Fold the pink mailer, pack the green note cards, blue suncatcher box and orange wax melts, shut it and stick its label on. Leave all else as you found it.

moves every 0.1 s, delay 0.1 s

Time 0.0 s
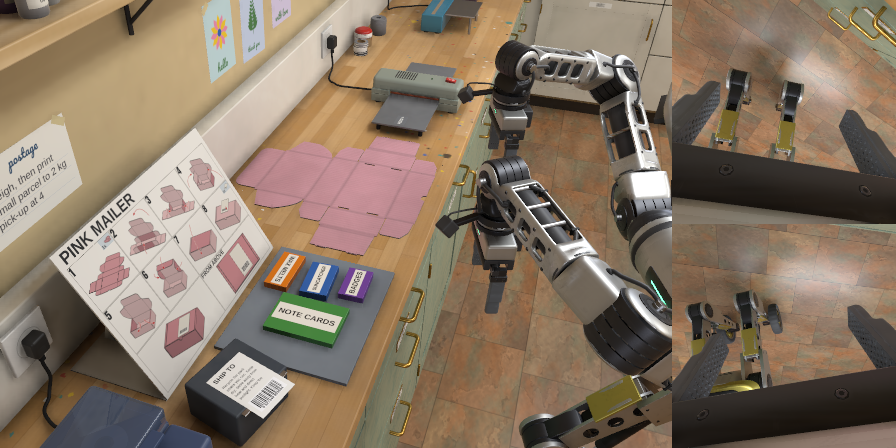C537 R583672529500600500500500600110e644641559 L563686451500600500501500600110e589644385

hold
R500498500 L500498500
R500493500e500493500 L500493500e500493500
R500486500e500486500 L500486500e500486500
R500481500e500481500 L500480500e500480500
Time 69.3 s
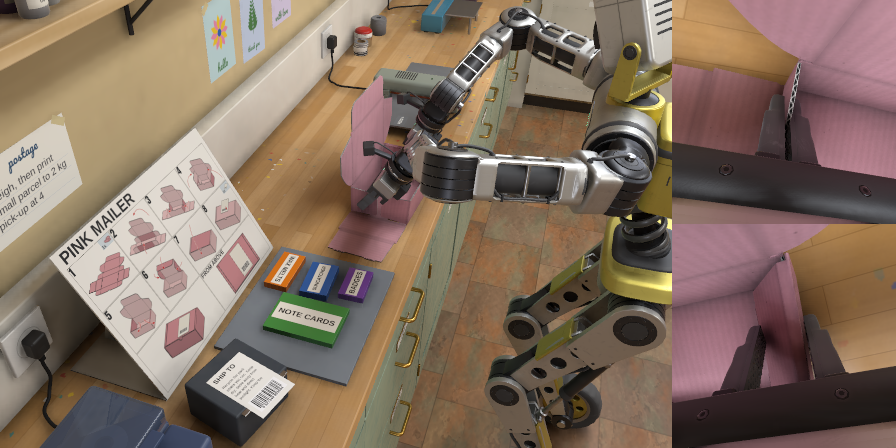C537 R539710588454587519540501592036e609639630 L514710546446580524540500592002e545639466

R500503506504500507500
R501503506501500503490
R501502506
R502503506501501499490
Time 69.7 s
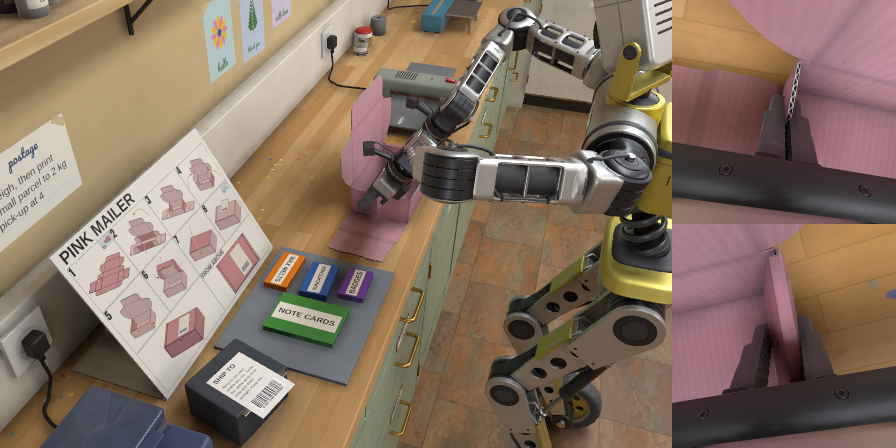C537 R539710590446581522540501592024e609639631 L514710546446580524540500592002e545639466

R502503506502501498490
R501504504502500498490
R501504503502500498491
hold
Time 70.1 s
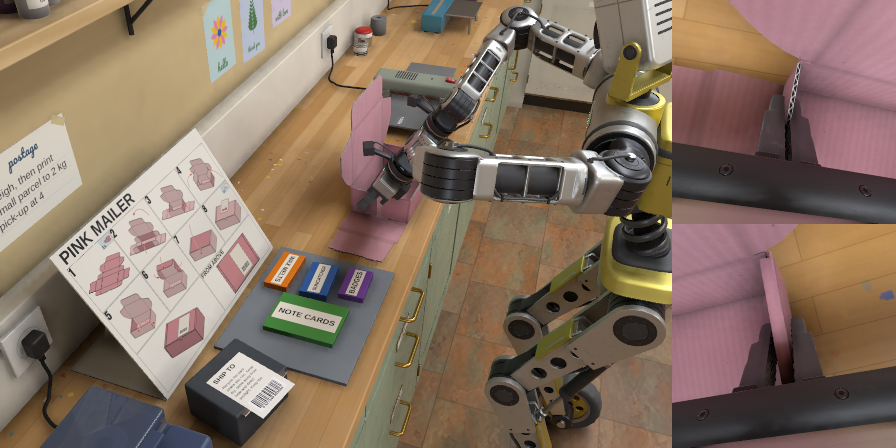C537 R540710591446581522540502592012e611639632 L514710546446580524540500592002e545639466

hold
hold
R499504500500500499497
hold
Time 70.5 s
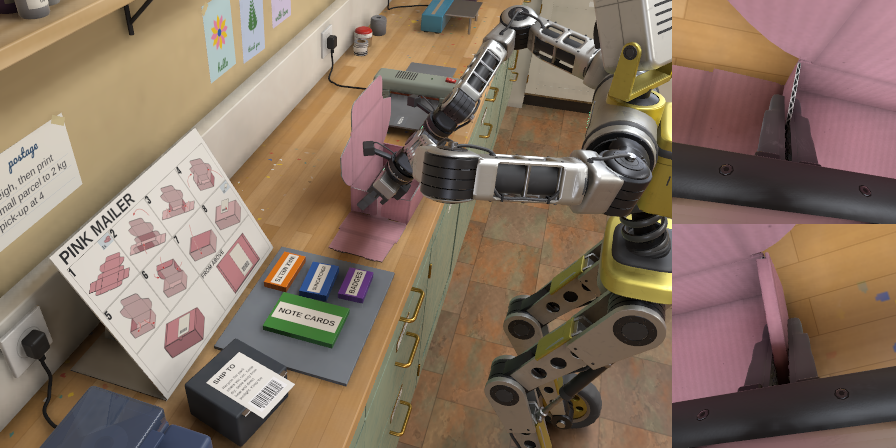C537 R540710592447581524540500592009e610639632 L514710546446580524540500592002e545639466

hold
R499508500
R499513500
R500517500
R500520500
R500522500499500498506
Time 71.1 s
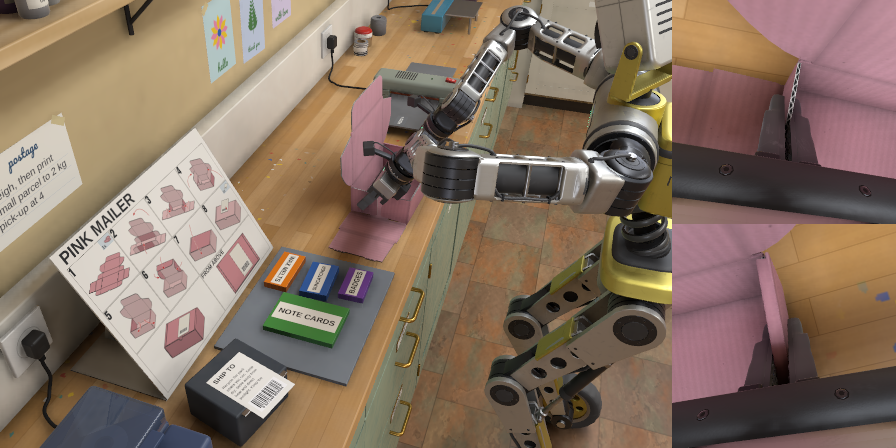C537 R540710592446581524540500592009e610639632 L514710546446580524540500592002e545639466

R500522500
R500523500
R499517500499500499510
R499516500499500499504
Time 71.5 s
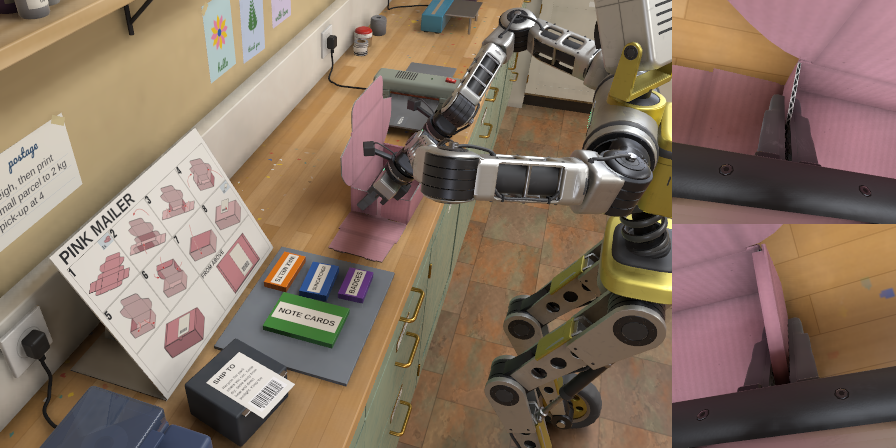C537 R540712591447581524540500592010e610641631 L514710546445580524540500592002e545639466

R499514501
R499513502501500500500
hold
hold
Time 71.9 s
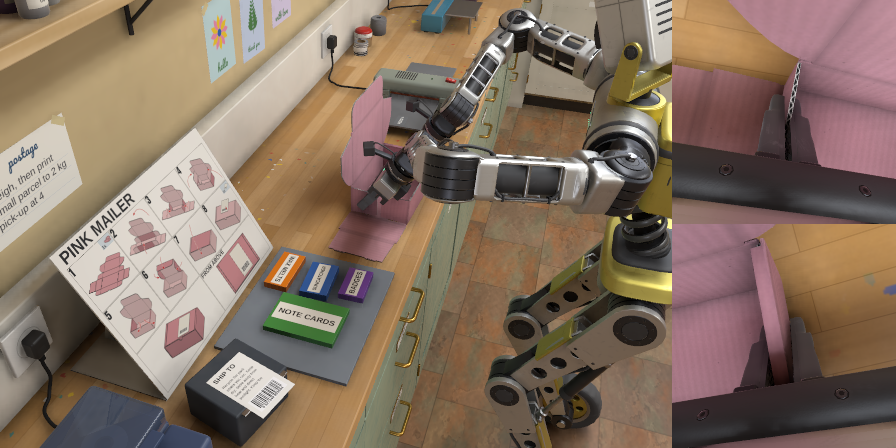C537 R540713591448583522540501592014e610641632 L514710546445580524540500592002e545639466

R498508502 L500506500499500498518
R498504502
R498499502 L499503500499500498500
R498495502 L501497500
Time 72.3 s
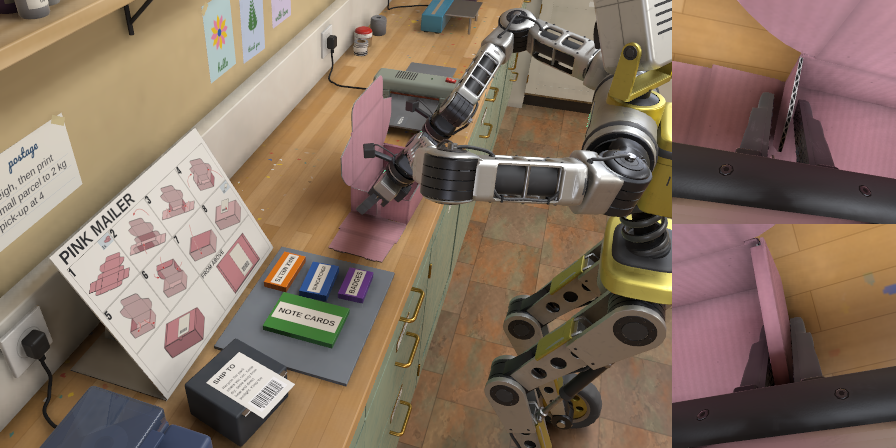C537 R540713591449583522540500592014e610641631 L515712546446581524540500592020e545640466

R498495501 L510483496
R499497500500500501494 L519468490499500498500
L518461483498501492500
L511463477497501484496
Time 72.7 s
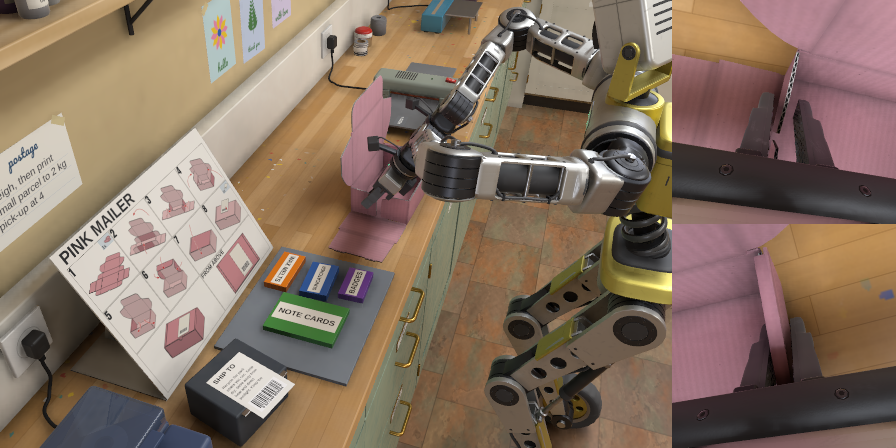C537 R540712592448582523540500592009e610640632 L519704544448582523540500592020e546636463

L501468471496501476500
L494474466496502471495
L488485462498503474500
L485497459501503480497
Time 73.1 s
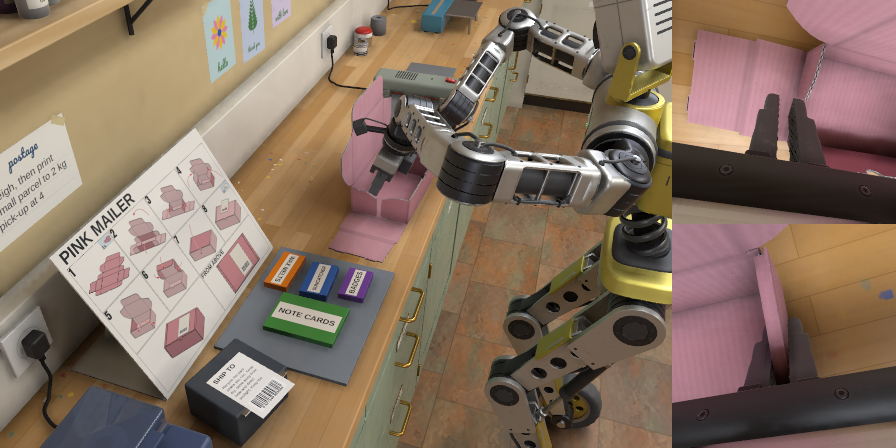C537 R540712592448582523540500592009e610640632 L520690532476595519541492591011e550630452

R500500500497500502500 L483505458502502485500e507510479
R501500501494500503500 L482508458502501488500
R501500502492500504500 L482508458502501489500
R500500502492500504500 L483508460502501490494
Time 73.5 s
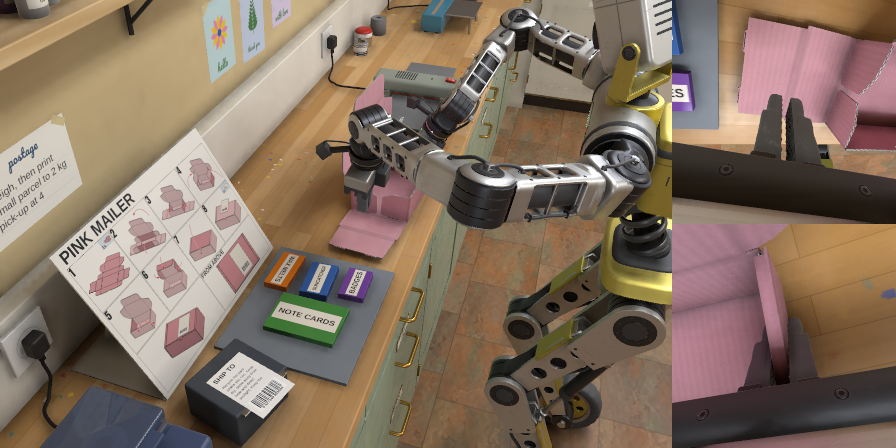C537 R540712592446582519540505592009e612641634 L513691514500598522540480589006e553635442

R500500501493500503500 L489506475502501494500
R501500501494500502500 L496503491
hold
hold
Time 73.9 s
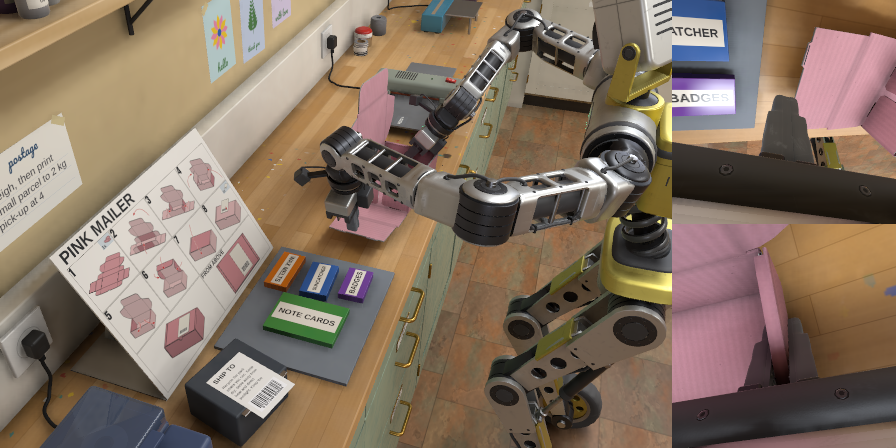C537 R540712592442581511539516591009e617643638 L508693503511596524539473588000e554638439

hold
L502521505504500498500
L504542510509500496500
L506547514513499494500
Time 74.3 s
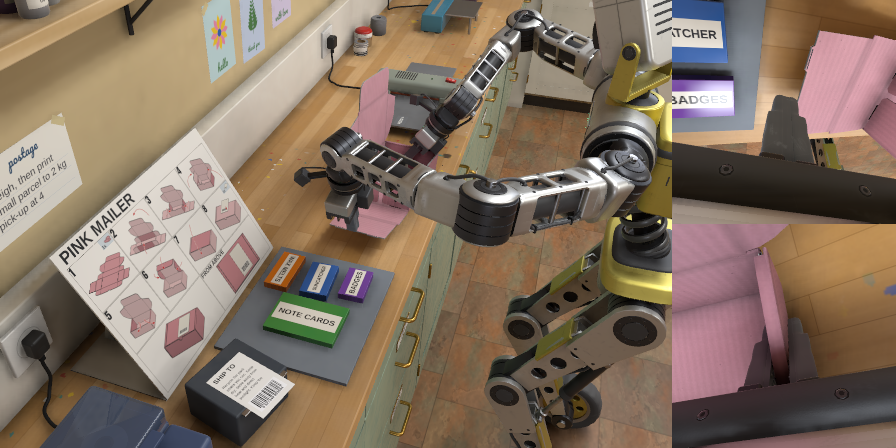C537 R540711592442581510539517590009e617643638 L509696504511596526539471587000e554640439

L508538518515499493500
L509527520514500494500
L508516519512500495500e497510503
R500500499503500499500 L506500515508500497500e499501501
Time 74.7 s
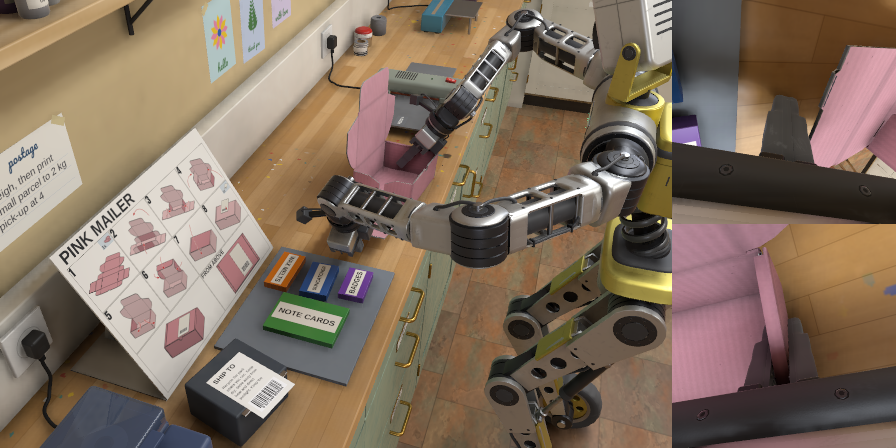C537 R540712592442581510539517590009e617643638 L512713511520587544535451580000e553650439

R499500498507500498500 L504487510504500499510e500498499
R499500498508500497500 L503480507e501494499
R499501498508500496500 L503478507500500500515
R500501499507500497500 L505478510501500500500
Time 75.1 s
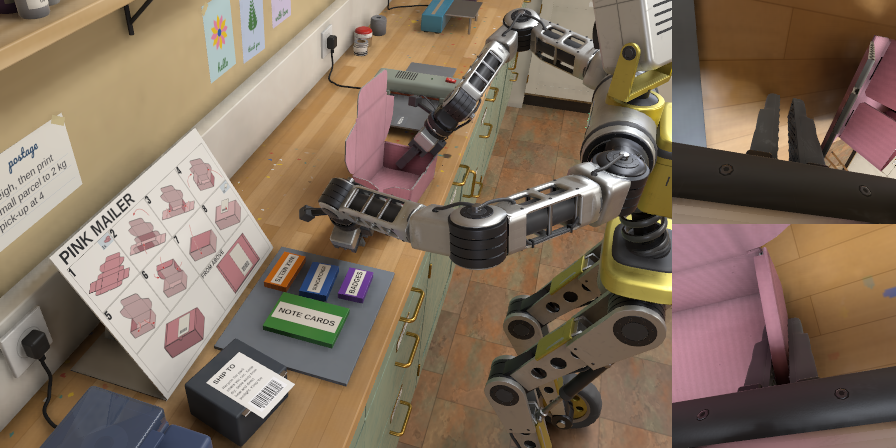C537 R540711592444581517540509591009e613642635 L514710516522583551533444576010e553649439

R500500499506500498500 L507478515502500499515
L508480520
L510481525
L513485530
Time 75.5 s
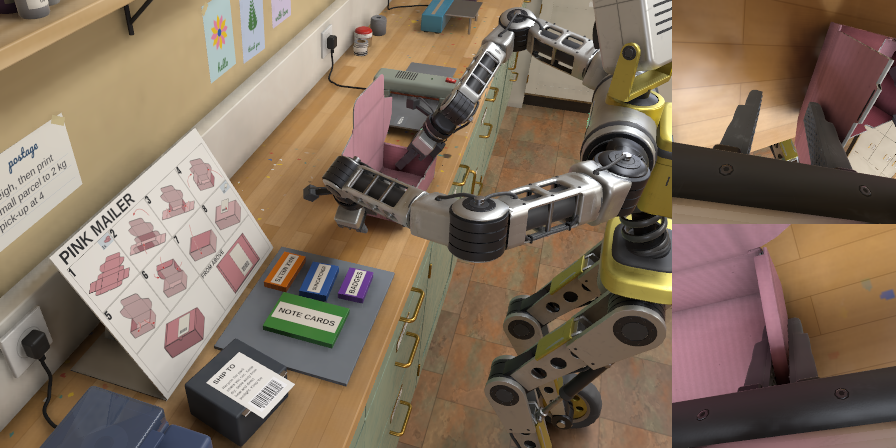C537 R540712591447582523540500592009e610640632 L516700522523582552533443575040e552646440

L515489534
L515496535e493494517
L514502532500500500504e493495518
L511508525498500501500
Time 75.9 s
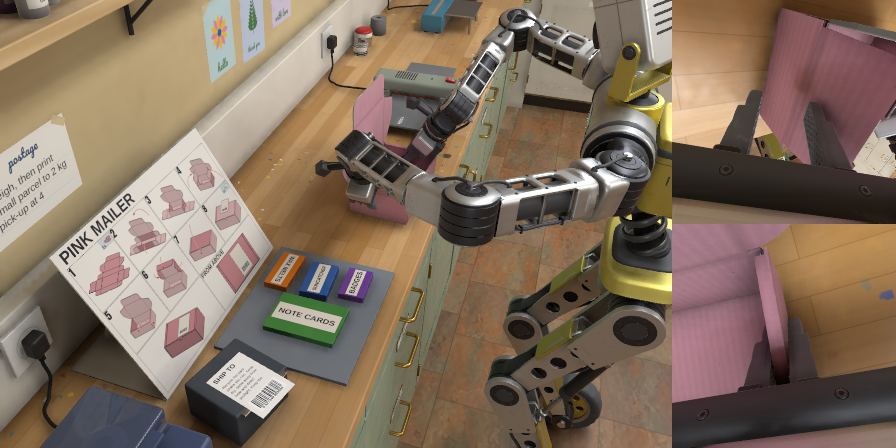C537 R540712592447582523540500592009e610640632 L522696536523582552533443575040e549644447

L509510520497500502512
L504511514493499508500
L500511510490498514500
R500500499500500500500 L497511507488497518500
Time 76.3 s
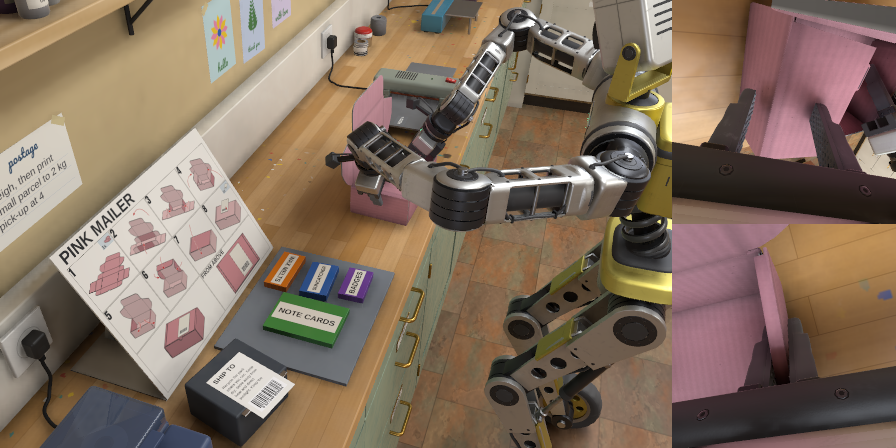C537 R540712592448582523540500592009e610640632 L526699544518586547535449579051e547642454

L496512505487496520500
L495512503488496521500
L494512501490496520496
L493513499492496518500e501484519
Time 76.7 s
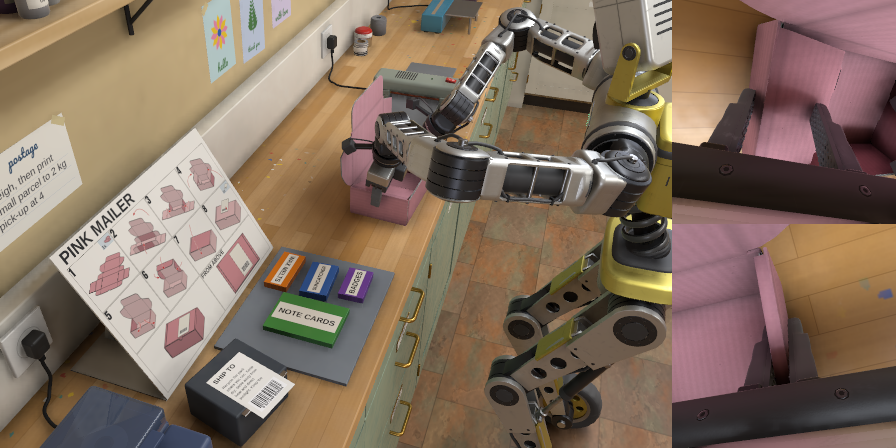C537 R540712592448582523540500592009e610640632 L525704547490594532542475587051e547634461

L492513498493496518492e500489520
L492512498495497518500e500493518
L493511498497497518494e499498514
L494507498501498516500e499502507
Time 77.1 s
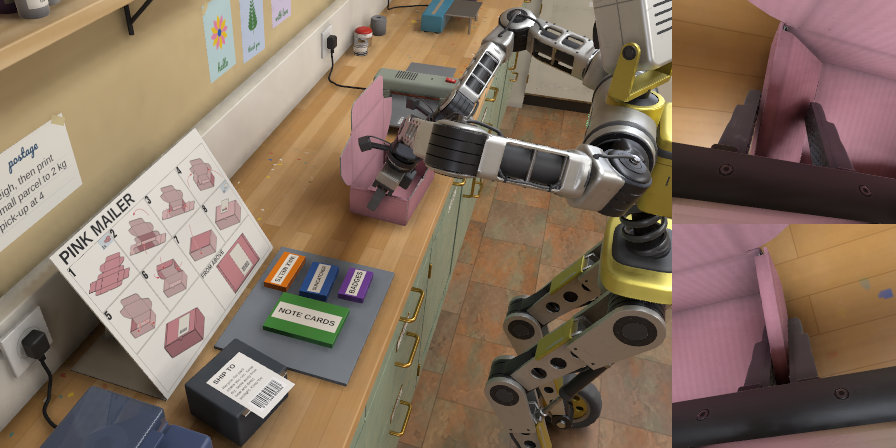C537 R540712592448582523541500591009e610640632 L521709546460589521541497591036e547628471

L496505498503499512493
L497502496502500506500
L497501495501500502490e499506493
L497501494e499507491
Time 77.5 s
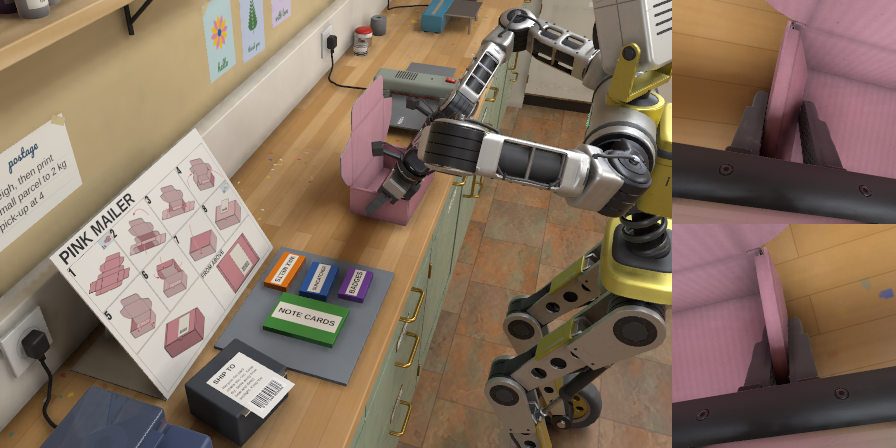C537 R540712591448582523540500592009e610640632 L520711546448582523540500591029e546629471

L497502494499499501490
L497502496498499501490
L498503497497499500491
L498503498497499500492
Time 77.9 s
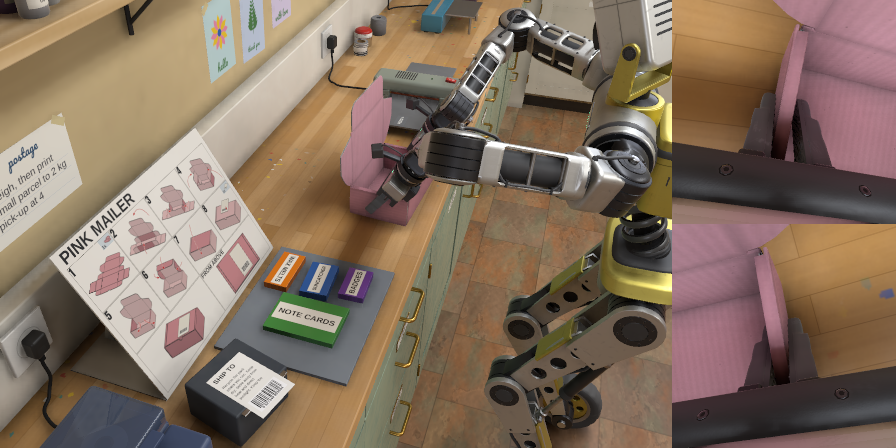C537 R540712592448582523540500592009e610641632 L520710544448581525541498591015e546631467

hold
L499503500498500500497
hold
hold
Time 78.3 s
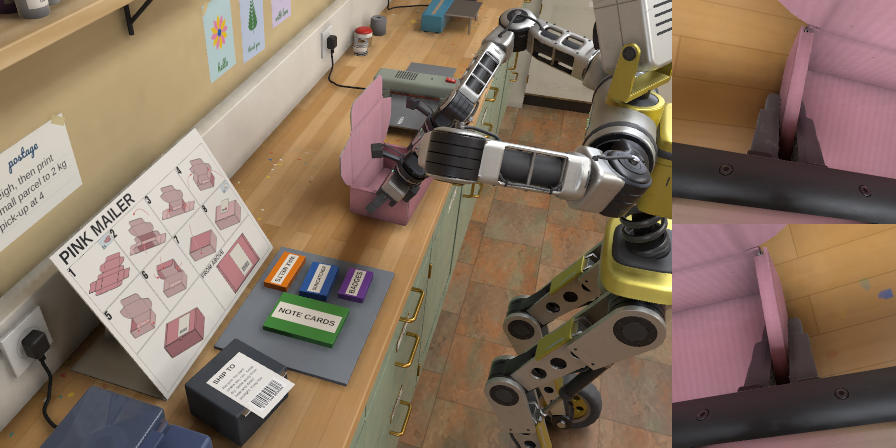C537 R540712592448582523540500591009e610641632 L519710544447582524541500591009e546631468

R499500499500500500505 L500507500
L500511500
R499500500 L500515500
R499502501 L500518500
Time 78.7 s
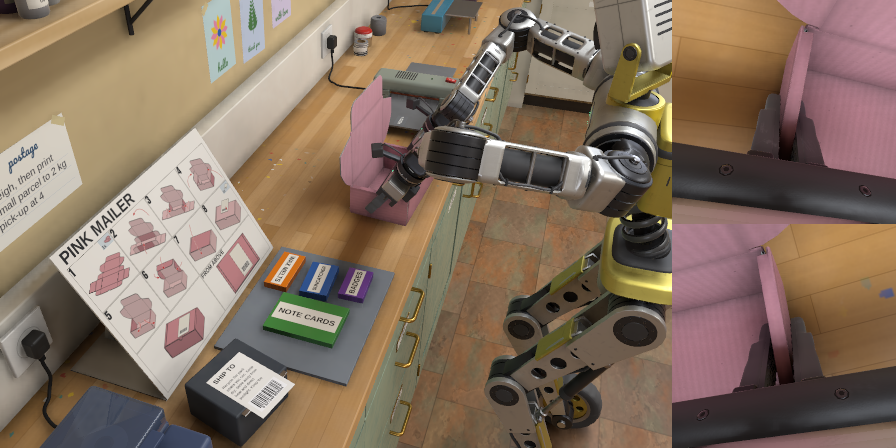C537 R540711591448582523540500591014e610640632 L519710544447581524541500591009e546631468

R499506501 L500519500
R499510501 L500520500
R499511501 L499518499
R499513501 L499518499500499498504
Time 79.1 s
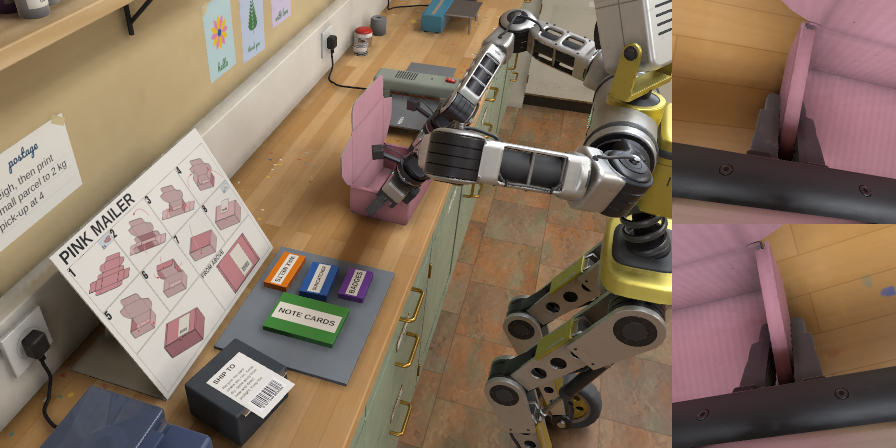C537 R540713591447582523540500591014e610641632 L519712544446581524541500591010e546632468

R499513501
R499514501 L499517499
hold
L497513499
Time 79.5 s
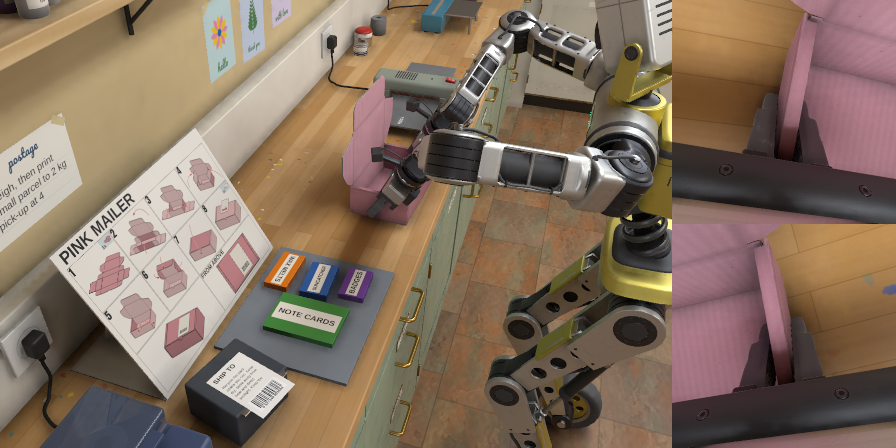C537 R540713591448582523540500591015e610642631 L520713544448582524541499591014e546633469

hold
hold
R498502502501500501515e501497501 L497502499500499502516
R500492501e503491502 L498491498
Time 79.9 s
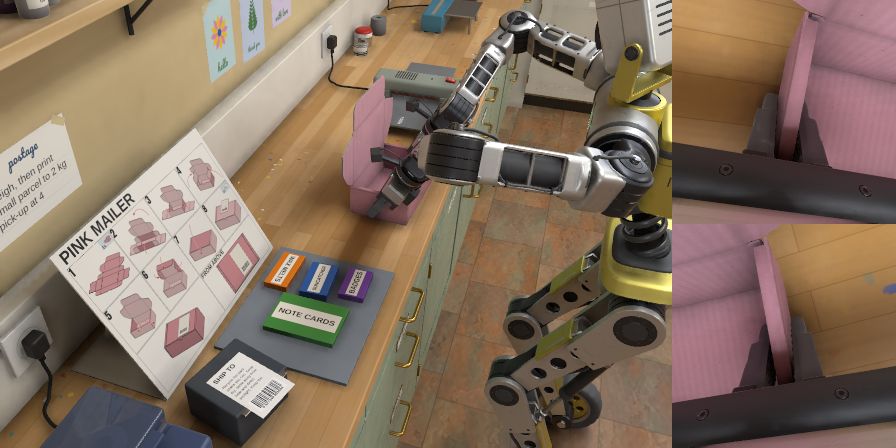C537 R540713591449583523540500591015e610642631 L520713544449583523541499591014e546633469

R506479498e506486503 L506478496
R515469494e509481504 L516467493
R521466491 L521464489500500500500
R523468493500498498509 L519464486499499497519
